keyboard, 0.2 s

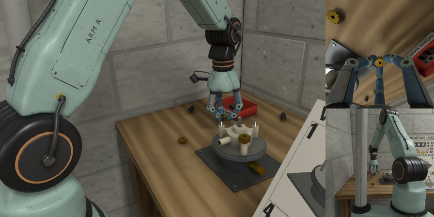R 153 363 693, 0 100 0, 84 0 54, 20, tips 0 -17 146, 15 9 146, -16 9 146. Base. Camera 421, -4 42 91, 100 9 0

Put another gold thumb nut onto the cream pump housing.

> d4 r21 s11 q8 x15
